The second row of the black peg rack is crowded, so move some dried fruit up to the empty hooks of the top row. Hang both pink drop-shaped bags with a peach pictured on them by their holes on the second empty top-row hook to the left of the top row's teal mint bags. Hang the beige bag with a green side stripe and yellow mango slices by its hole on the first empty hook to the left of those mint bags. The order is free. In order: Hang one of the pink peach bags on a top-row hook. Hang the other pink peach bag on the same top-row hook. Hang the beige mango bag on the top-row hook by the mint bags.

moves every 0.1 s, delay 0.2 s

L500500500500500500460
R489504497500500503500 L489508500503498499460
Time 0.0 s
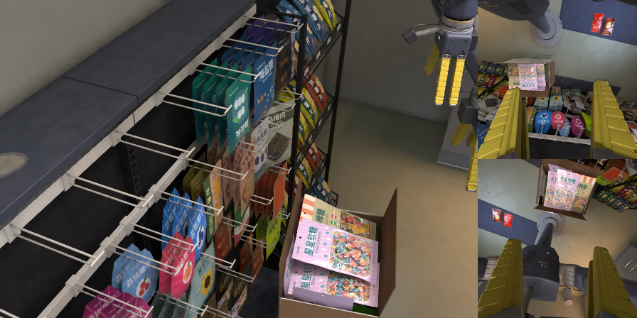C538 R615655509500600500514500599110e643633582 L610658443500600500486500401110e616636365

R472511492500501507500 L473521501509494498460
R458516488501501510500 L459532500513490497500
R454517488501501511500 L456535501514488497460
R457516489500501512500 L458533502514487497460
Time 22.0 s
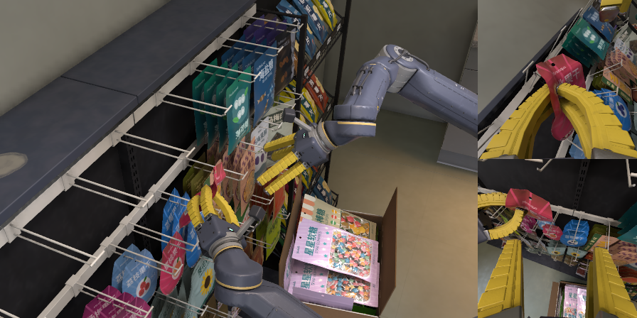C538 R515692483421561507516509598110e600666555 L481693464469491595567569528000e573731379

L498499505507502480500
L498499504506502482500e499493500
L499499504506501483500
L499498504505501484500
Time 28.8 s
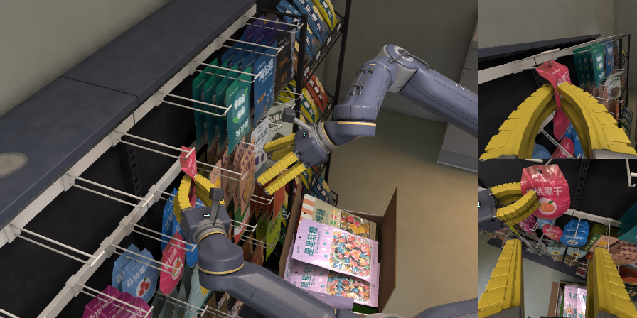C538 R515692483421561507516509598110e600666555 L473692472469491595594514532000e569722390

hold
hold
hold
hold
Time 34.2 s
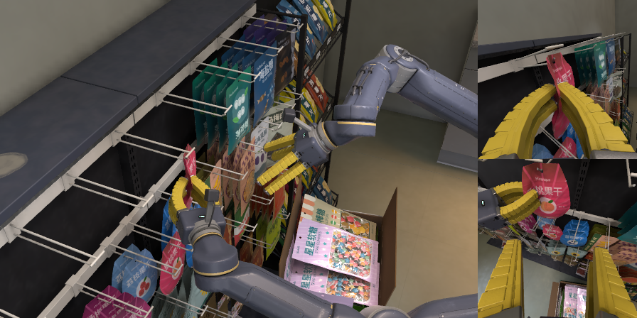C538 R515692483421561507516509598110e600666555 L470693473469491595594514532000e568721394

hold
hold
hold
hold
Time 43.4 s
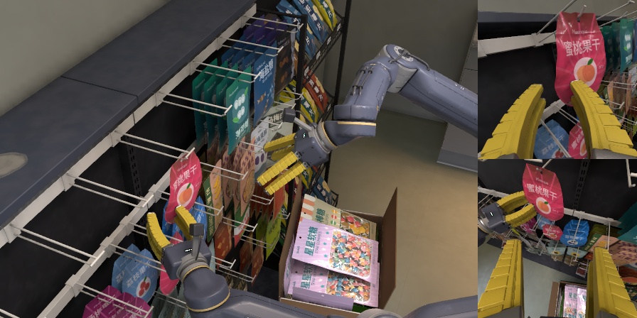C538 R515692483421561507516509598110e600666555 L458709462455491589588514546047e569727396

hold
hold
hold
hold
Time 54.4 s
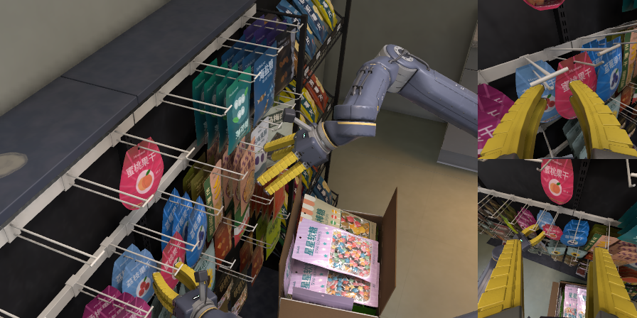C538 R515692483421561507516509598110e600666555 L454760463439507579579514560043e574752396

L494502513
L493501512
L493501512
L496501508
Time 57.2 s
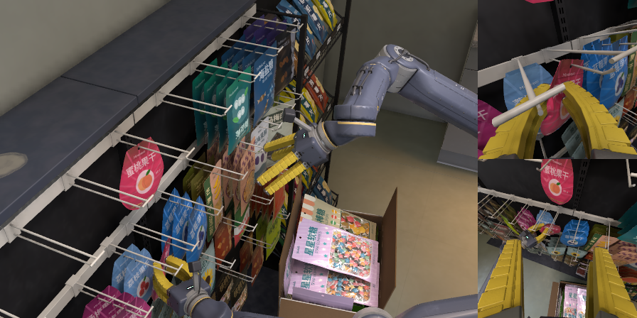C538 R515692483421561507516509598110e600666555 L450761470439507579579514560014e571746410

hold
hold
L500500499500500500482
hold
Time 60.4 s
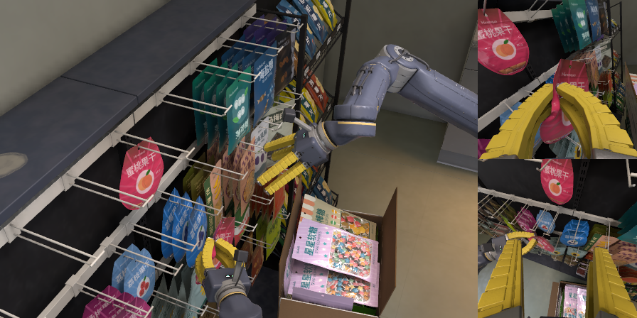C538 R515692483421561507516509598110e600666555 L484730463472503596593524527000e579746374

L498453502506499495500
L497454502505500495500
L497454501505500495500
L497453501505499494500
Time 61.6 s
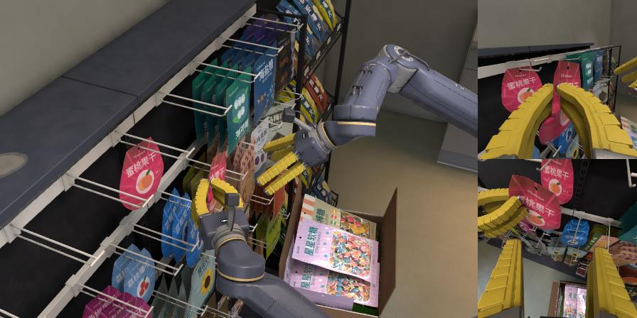C538 R515692483421561507516509598110e600666555 L483688466471490595596504529000e573727377

hold
hold
hold
hold
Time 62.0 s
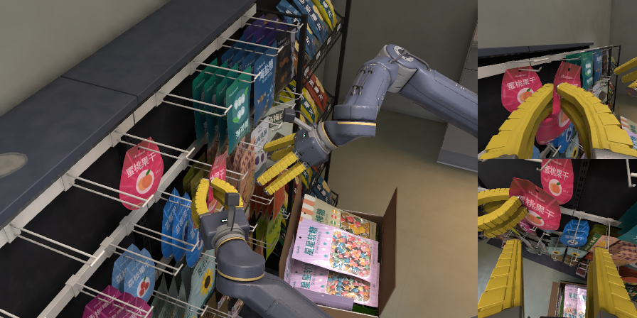C538 R515692483421561507516509598110e600666555 L483688466472491595596504529000e573727377

hold
hold
L499500500500498500500
hold
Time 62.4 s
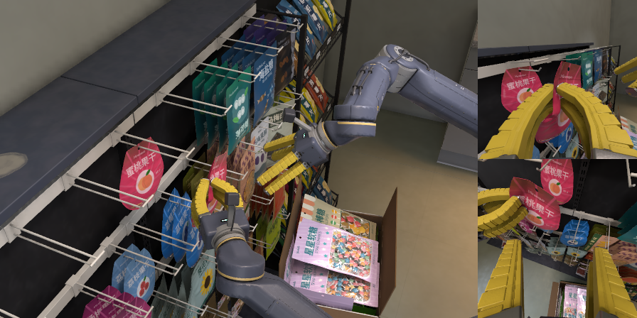C538 R515692483421561507516509598110e600666555 L483688466472491595596504529000e573727377

hold
hold
hold
L495497497
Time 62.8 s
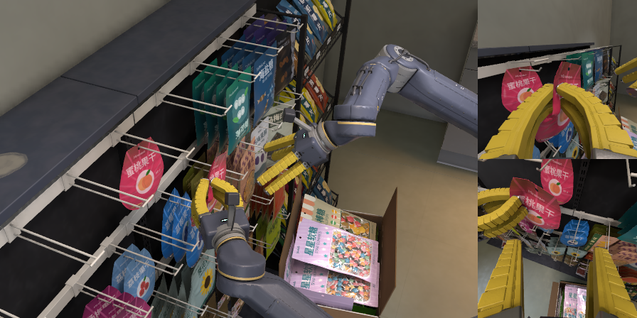C538 R515692483421561507516509598110e600666555 L483688466471491595595504530000e573727377

L490495495
L487496496
L487498500
L486500502
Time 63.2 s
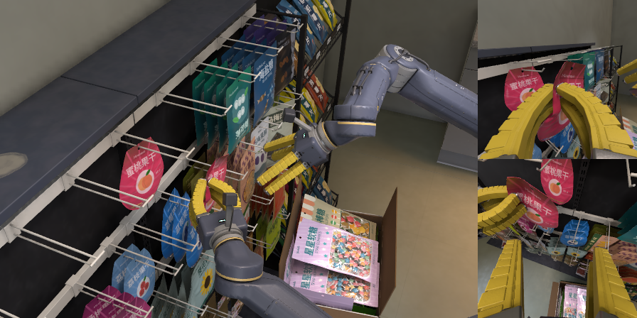C538 R515692483421561507516509598110e600666555 L481687465471490595595504530000e573726378

L486500502499499500500
L486500502
L486499502
L486500502
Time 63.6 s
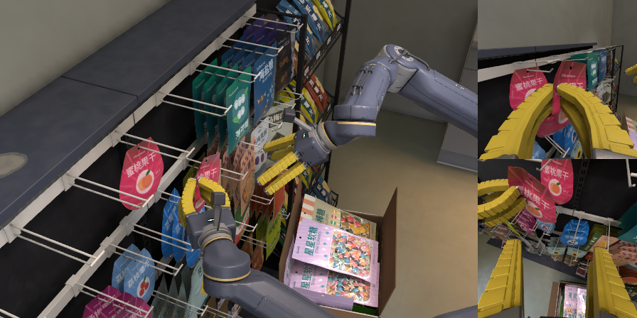C538 R515692483421561507516509598110e600666555 L476687465471491595595504530000e570722385

L487499502
L492500501
hold
L499500499
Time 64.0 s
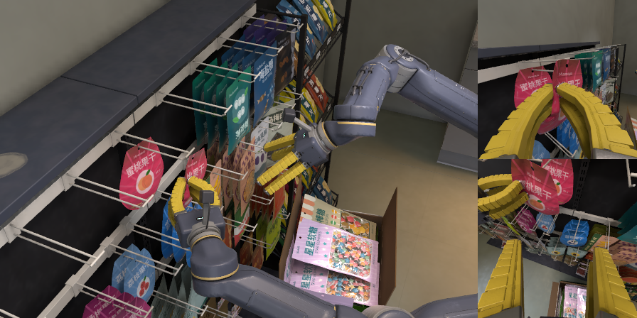C538 R515692483421562507516509598110e600666555 L470687466471491595595504530000e569717392

hold
hold
L500500501500501499500
L500500500
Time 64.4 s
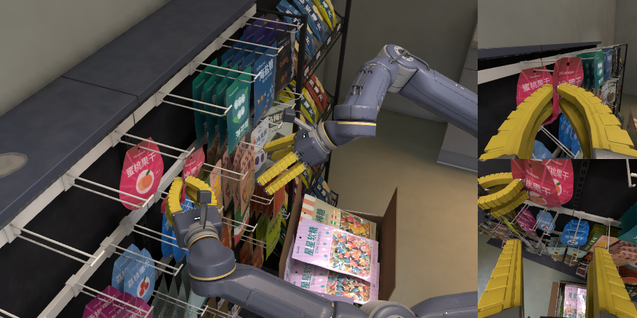C538 R515692483421561507516509598110e600666555 L469687466470491595595505531000e568716393

hold
hold
L500500500
hold
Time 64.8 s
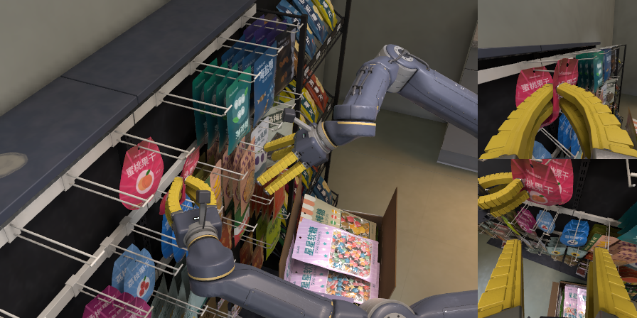C538 R515692483421561507516509598110e600666555 L469687466471491595595504530000e568716394

hold
hold
hold
hold
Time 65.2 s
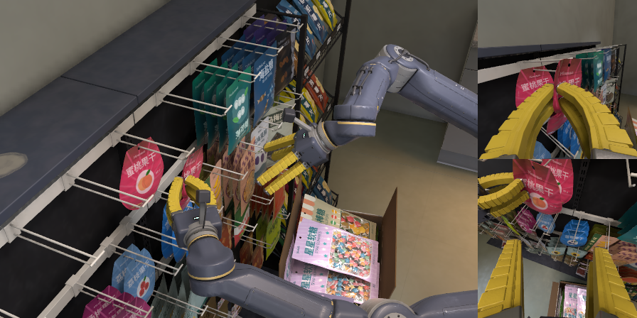C538 R515692483421561507516509598110e600666555 L469687466471491595595504530000e568716394

hold
hold
hold
hold
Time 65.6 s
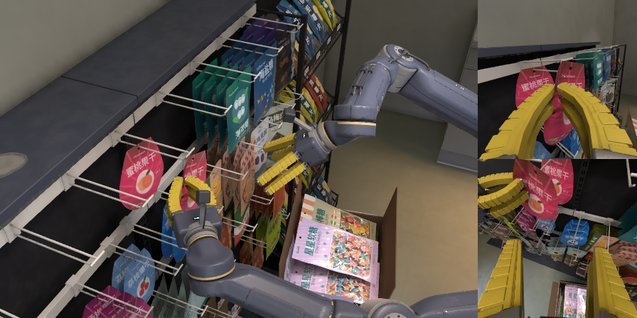C538 R515692483421561507516509598110e600666555 L469687466471491595595504530000e568716394

hold
hold
hold
hold
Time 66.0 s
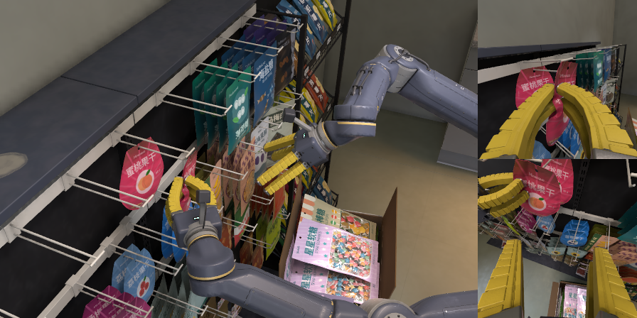C538 R515692483421561507516509598110e600666555 L469687466471491595595504530000e568716394

hold
hold
hold
hold
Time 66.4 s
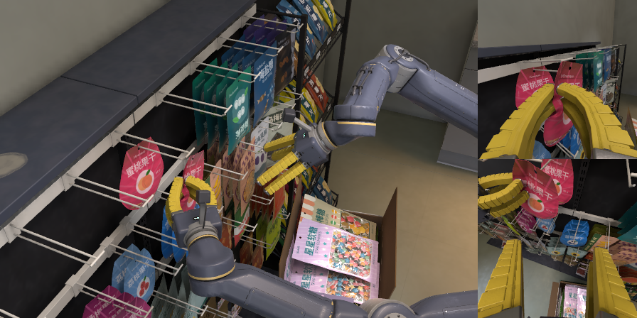C538 R515692483421561507516509598110e600666555 L469687466471491595595504530000e568716394

hold
hold
hold
hold
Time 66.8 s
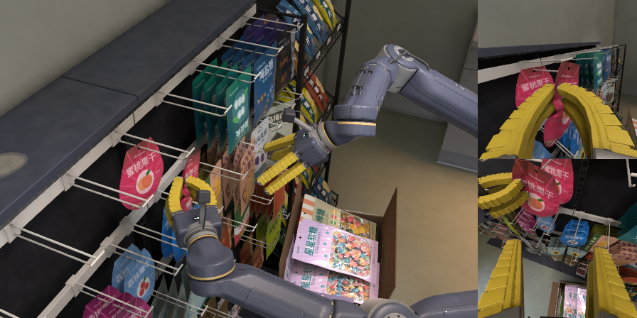C538 R515692483421561507516509598110e600666555 L469687466471491595595504530000e568716394

hold
hold
hold
hold
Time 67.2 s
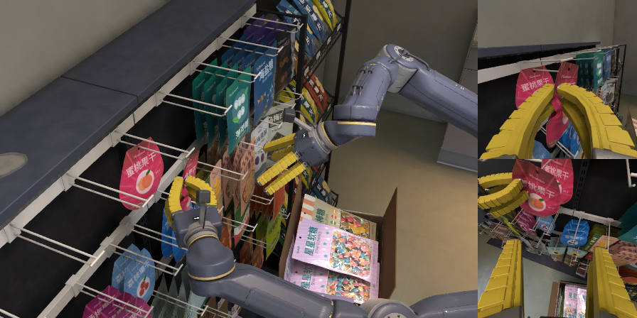C538 R515692483421561507516509598110e600666555 L469687466471491595595504530000e568716394

hold
hold
hold
hold
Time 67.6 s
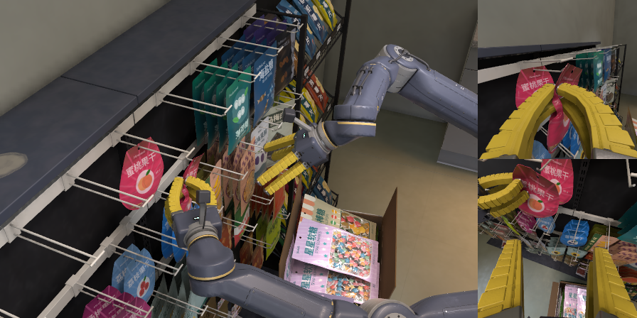C538 R515692483421561507516509598110e600666555 L469687466471491595595504530000e568716394

hold
L504503500
L509507500
L512509500
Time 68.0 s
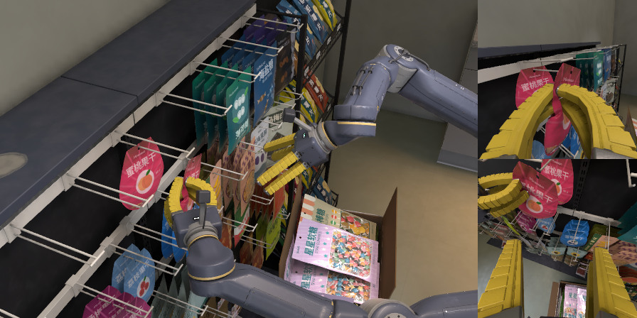C538 R515692483421561507516509598110e600666555 L469687466471491595595504530000e568716394

L512508501
L512508501
L511508500
L507505499
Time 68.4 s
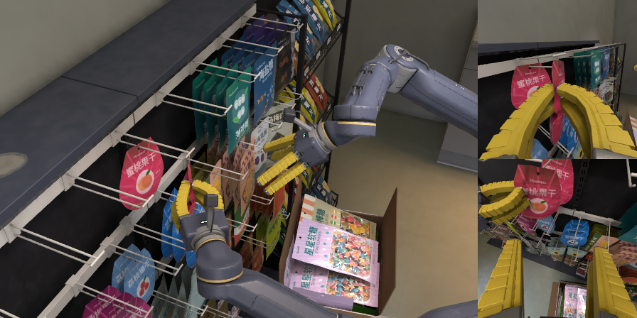C538 R515692483421561507516509598110e600666555 L473690466470491595595504530000e570722387

L503502501
L501500501
hold
hold
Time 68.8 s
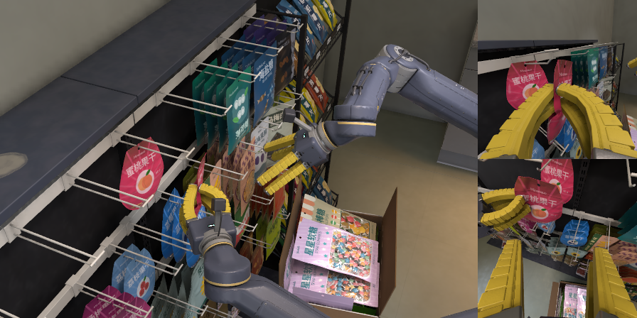C538 R515692483421561507516509598110e600666555 L476692466471491595595504530000e571726384

hold
hold
hold
hold
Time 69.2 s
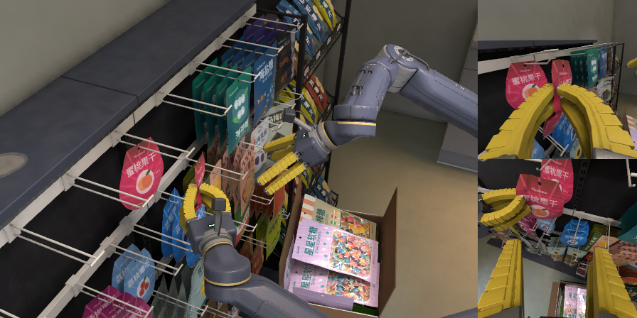C538 R515692483421561507516509598110e600666555 L477692466471491595595504530000e571726384

hold
hold
hold
hold
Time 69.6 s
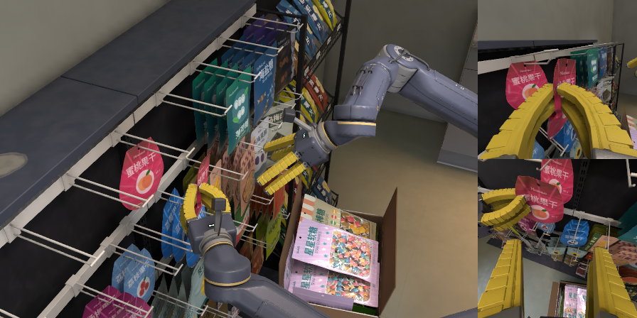C538 R515692483421561507516509598110e600666555 L477692466471491595595504530000e571726384

hold
hold
hold
hold
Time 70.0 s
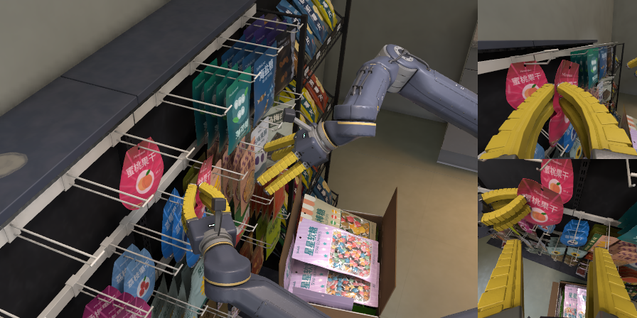C538 R515692483421561507516509598110e600666555 L477692466471491595595504530000e571726384

hold
hold
hold
hold
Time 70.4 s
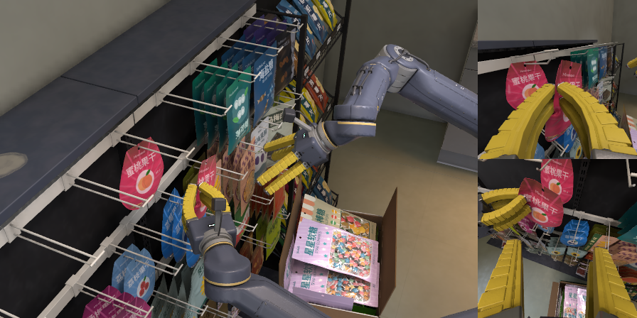C538 R515692483421561507516509598110e600666555 L477692466471491595595504530000e571726384

hold
hold
hold
hold
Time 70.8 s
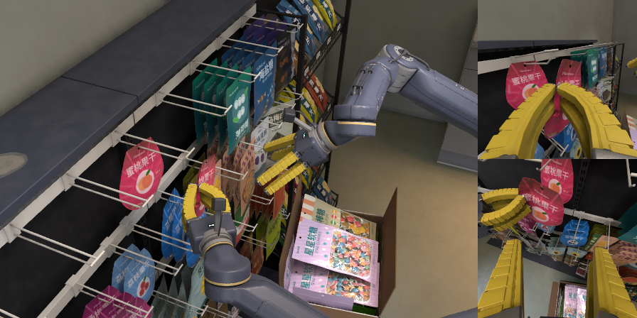C538 R515692483421561507516509598110e600666555 L477692466471491595595504530000e571726384

hold
hold
hold
hold
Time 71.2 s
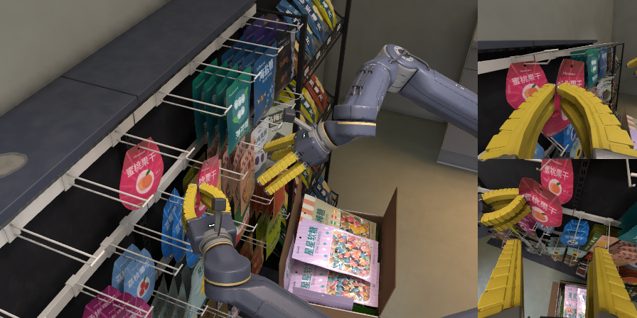C538 R515692483421561507516509598110e600666555 L477692466471491595595504530000e571726384

hold
hold
hold
hold
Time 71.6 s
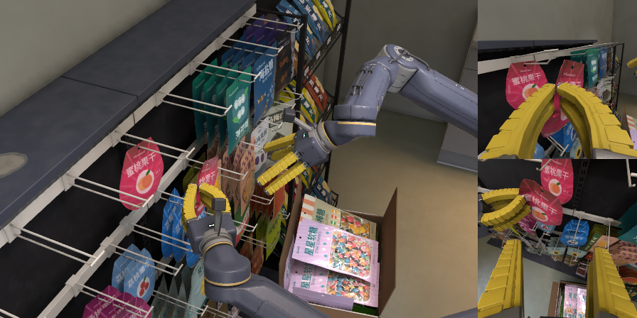C538 R515692483421561507516509598110e600666555 L477692466471491595595504530000e571726384

hold
hold
hold
hold
